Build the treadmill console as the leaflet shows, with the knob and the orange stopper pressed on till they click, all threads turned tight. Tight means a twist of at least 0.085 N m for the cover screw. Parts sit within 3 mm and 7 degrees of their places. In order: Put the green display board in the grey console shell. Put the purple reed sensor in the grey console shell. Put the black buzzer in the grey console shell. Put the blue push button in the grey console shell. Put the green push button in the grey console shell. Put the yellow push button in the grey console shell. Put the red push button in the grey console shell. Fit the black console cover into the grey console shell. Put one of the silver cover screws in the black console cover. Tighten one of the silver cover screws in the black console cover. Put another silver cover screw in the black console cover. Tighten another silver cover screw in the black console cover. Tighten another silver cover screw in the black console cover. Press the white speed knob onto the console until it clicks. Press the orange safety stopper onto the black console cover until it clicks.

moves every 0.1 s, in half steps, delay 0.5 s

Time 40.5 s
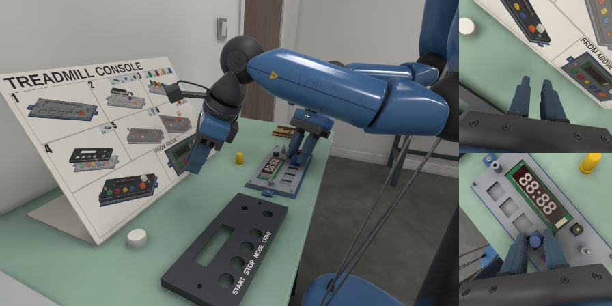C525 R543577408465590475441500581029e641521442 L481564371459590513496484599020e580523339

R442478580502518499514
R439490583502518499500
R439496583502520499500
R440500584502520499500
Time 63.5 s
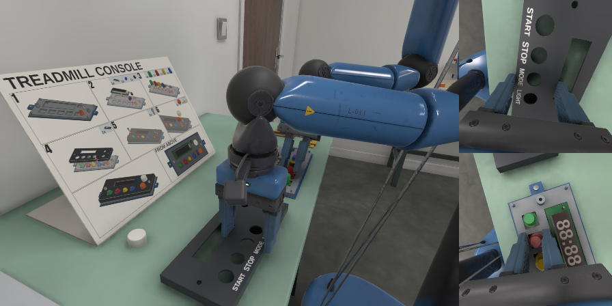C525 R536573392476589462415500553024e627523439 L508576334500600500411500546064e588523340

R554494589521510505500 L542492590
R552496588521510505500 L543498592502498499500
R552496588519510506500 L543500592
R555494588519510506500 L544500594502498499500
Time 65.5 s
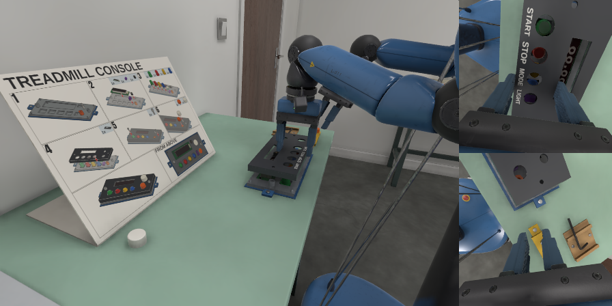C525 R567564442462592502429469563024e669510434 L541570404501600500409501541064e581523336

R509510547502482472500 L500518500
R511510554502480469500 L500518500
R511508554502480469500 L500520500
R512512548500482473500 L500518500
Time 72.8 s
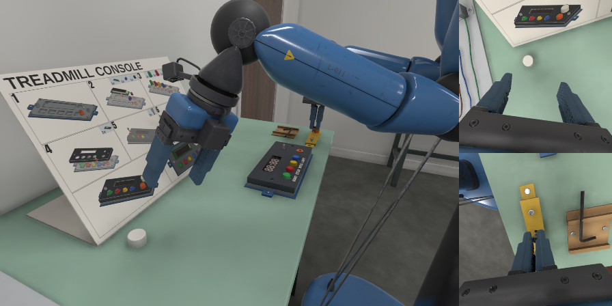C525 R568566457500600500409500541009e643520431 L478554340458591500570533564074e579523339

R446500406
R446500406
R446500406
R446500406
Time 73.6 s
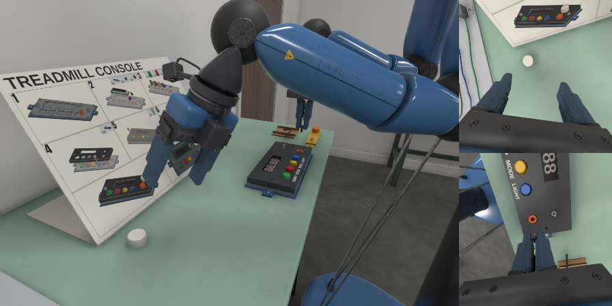C525 R546561418500600500409500541009e620523437 L478554340458591500570533563074e579523339

R448510412
R459530431
R472550454
R485552476
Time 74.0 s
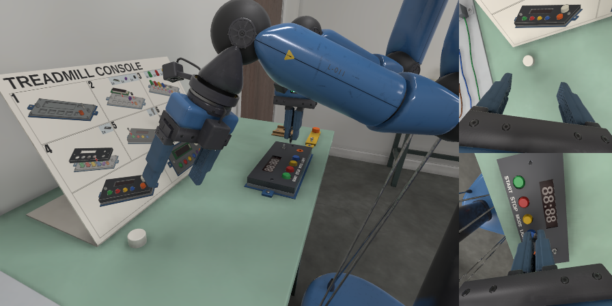C525 R534561397500600500409500541009e605521429 L478554340458591500570533563074e579523339

R495540493
R500522500
R501508502
hold
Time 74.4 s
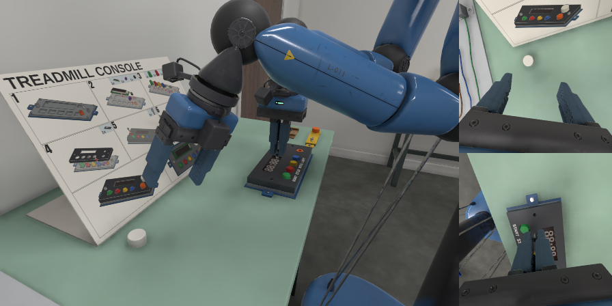C525 R526565383500600500409500541009e594517421 L478554339458591500570533564074e579523339

hold
R500504500503500500500
R500508500
R500510500
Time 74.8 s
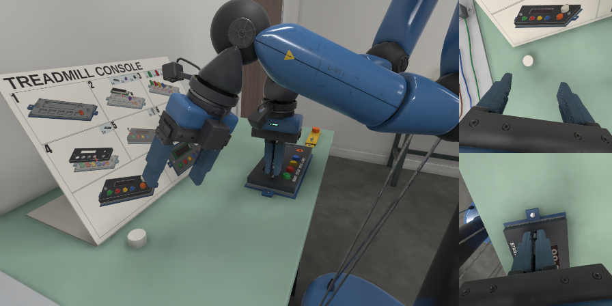C525 R524572381500600499409500541009e594517421 L478554340458591500570533563074e579523339

R500510500
R500510500
R500508500
hold
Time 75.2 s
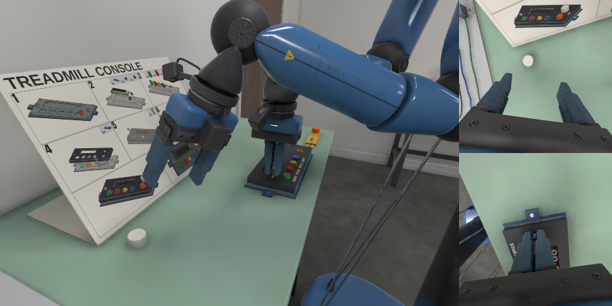C525 R524573381500600501409500541009e594517421 L478554340458591500570533564074e579523339

R500502500
hold
hold
R500502500500500500510
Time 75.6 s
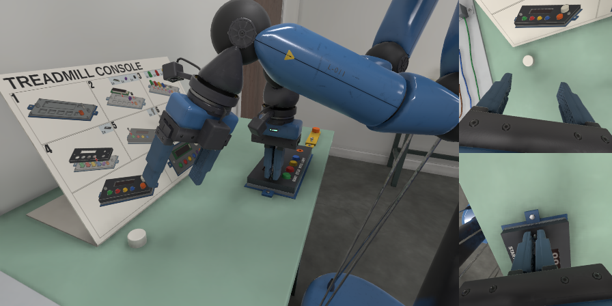C525 R524575381500600501409499541009e594517421 L478554340458591500570533563074e579523339

R500502500500500500508
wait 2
R501486502
R501464502500498500500
R505454507500488500500
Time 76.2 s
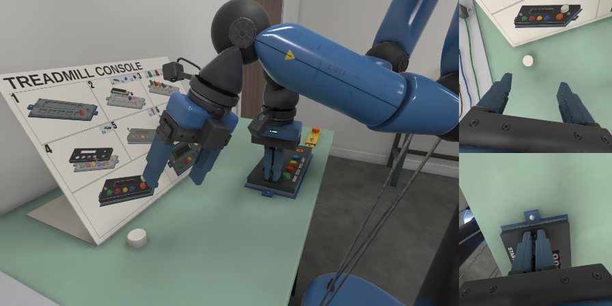C525 R524576381500600501409500541009e594516421 L478554340458591500570533563074e579523339

R510458515500472500500
R517468527500456500500
R520476535500442500500
R523486540502436499500 L510502507500500497460
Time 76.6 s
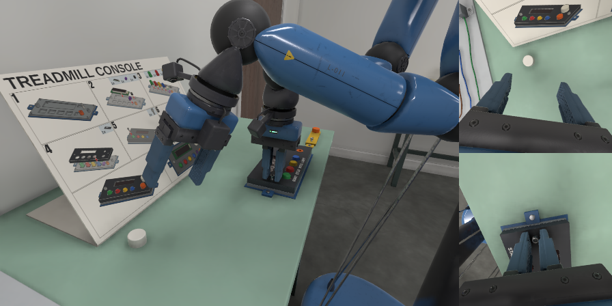C525 R524574381500600501409500541017e594517421 L478554340458591500570533564074e579523339

R523492540502434499500 L526504523500500493460
R525496539500434497511 L547510542499500488460
R525500539499434498500 L566514559500500483500
R523500540500432500500 L577518570501500480460
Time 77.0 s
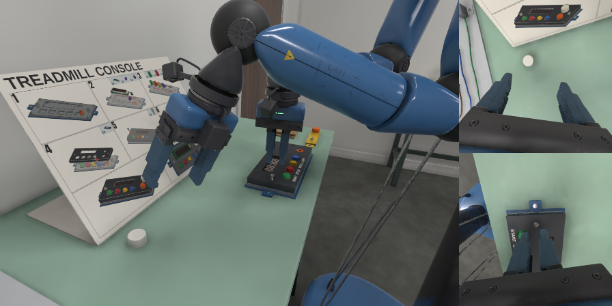C525 R527565385499600500401499516017e598518424 L478554339458591500570533564074e579523339

R523500540500432500500 L581518573501500477460
R523500540500434500500 L581518573501500477500
R522500538502434499500 L580518571501500477500
R522500538502434499500 L580518571501500477500
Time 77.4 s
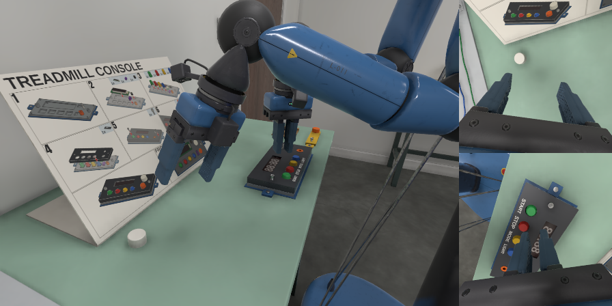C525 R533564395500600500408500461017e604521429 L487557348466594500573527563058e584523339

R522500538500434500500 L580518571501500477500
R525500539500432500500 L576520569501500477500
R525500539500434500500 L566520561502500482500
R523500540502434499500 L547526542501500487500
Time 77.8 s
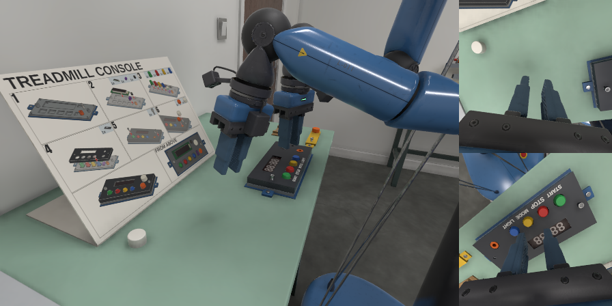C525 R538564404500600500439500421028e611522433 L505561364481598500576515564018e588522336

R523500540502434499500 L525534521501500492500
R522500538500434500500 L507530507
R522500538500432500500 L501514502
R525500539500432500500
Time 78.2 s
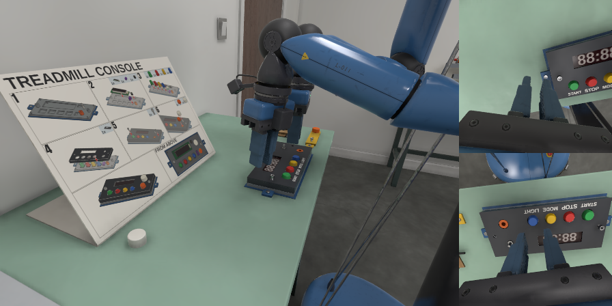C525 R543564412500600500485500401028e618523436 L521565378496600499577503564018e587522333

R525500539501434502500 L500500500
R523500540503434500500
R523500540502432499500
R522500538500434500500
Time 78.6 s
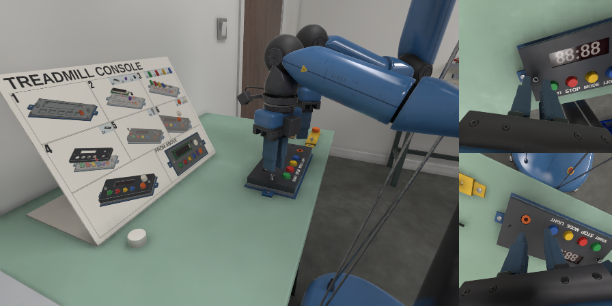C525 R548564421500600500535500406028e625523438 L524570381500600500577500564018e587522333

R522500538500434500500
R522498538502432499500
R525500539502432499500
R523500540500434500500
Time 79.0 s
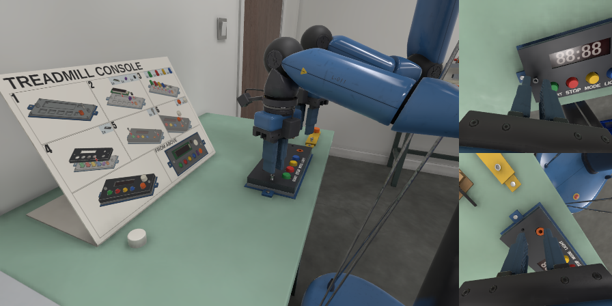C525 R553564429500600500572500430028e631523439 L524570381500600500577500564018e587522333

R523500540500434500500
R522500538501434502500
R525502539501432502500
R523510535502436499500
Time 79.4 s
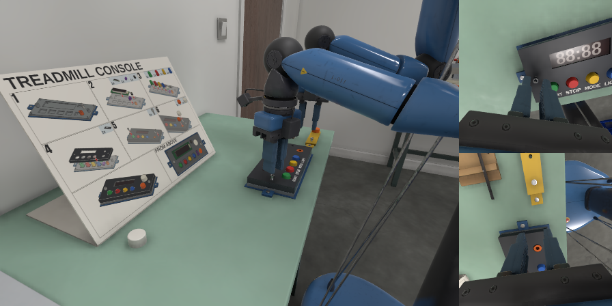C525 R558564437500600500597500474028e637522438 L524570381500600500577500564018e587522333

R520522532502444499500
R515534524500460500500
R506540513500478500500
R501532504
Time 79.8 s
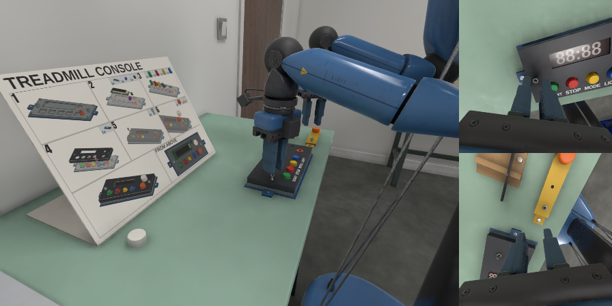C525 R563564446500600499597501524028e642521435 L524570381500600500577500564018e587522333

R501516502
hold
hold
hold
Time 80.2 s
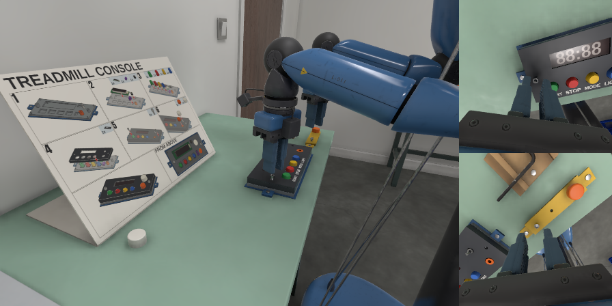C525 R567571452500600499581500558028e644520432 L524570381500600500577500564018e587522333

R499514498 L500512500
R499528498 L500522500
R499530498 L500524500
R500524500 L500520500
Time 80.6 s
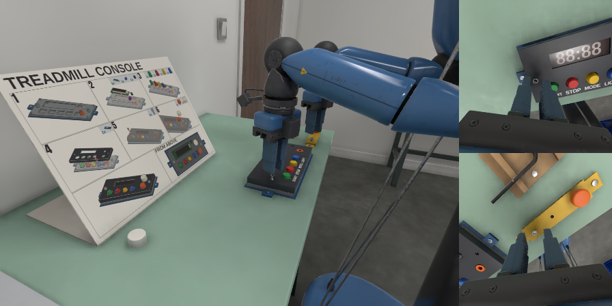C525 R567573453500600500581500558028e644520432 L524570381500600500577500564018e587522333

R500514500
R502504499 L500502500
hold
R500498500500500500472 L500500500500500500482
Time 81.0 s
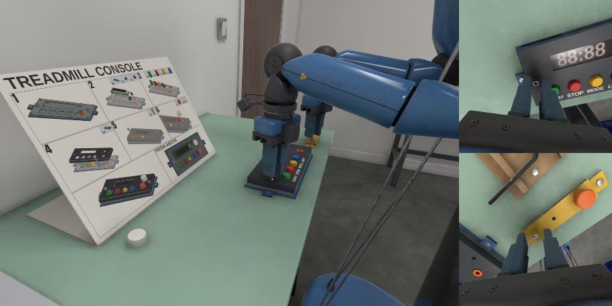C525 R567578452500600500581500558028e644520432 L524574381500600500577500564018e587522333

hold
hold
hold
hold
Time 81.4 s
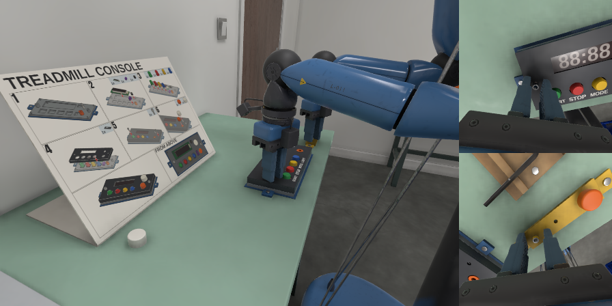C525 R567580452500600500581500558028e644520432 L524576381500600500577500564018e588522333

hold
hold
hold
hold
hold
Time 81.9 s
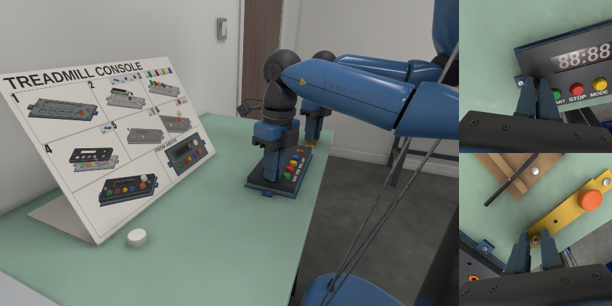C525 R567580452500600500581500558009e644520432 L524576381500600500577500564009e588522333

R500476500500498500500
R498452497500496500500
R486438483500484500500
R471436469500466500500
R456452455500450500500
R446474445500440500500
R441490441500436500500
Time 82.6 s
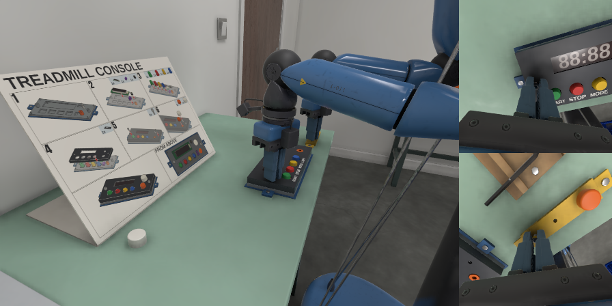C525 R567574452500600500580500560009e644520432 L524576381500600500577500564009e588522333

R442500443498436501500
R454516452497446500500
R466530463500460500500
R481536479500478500500
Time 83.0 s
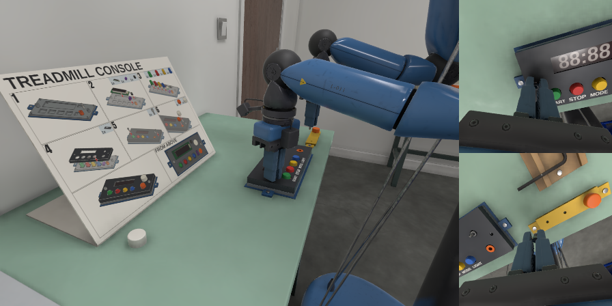C525 R558564443500600501555499583009e636522437 L524576381500600500577500564009e588522333

R493534493498492501500
R499522498
hold
hold
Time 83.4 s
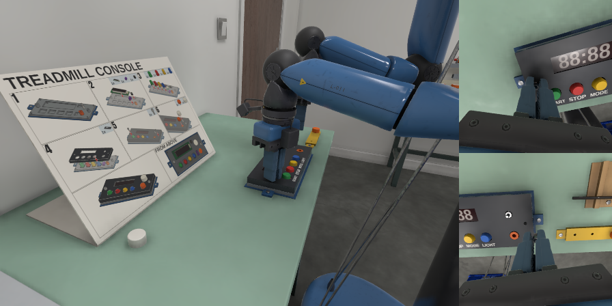C525 R548566433500600500520500598009e626523438 L524576381500600500577500564009e588522333

hold
R500504500
R500508500502500499500
R500510500
